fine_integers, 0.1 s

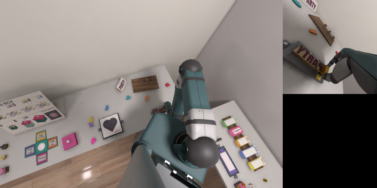R 312 131 42, 22 -10 -97, 74 66 10, 14, tips 15 26 124, 16 65 125, 7 45 62. Base. Head 31 69. Camera -11 202 984, 31 18 -93, 51 -86 0
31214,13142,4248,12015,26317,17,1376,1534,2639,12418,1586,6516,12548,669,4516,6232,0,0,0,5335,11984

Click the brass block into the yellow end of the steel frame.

30958,13410,4081,11842,26395,36,0,1607,3594,12218,1663,5578,12281,671,4519,6223,17,0,1,5333,11983
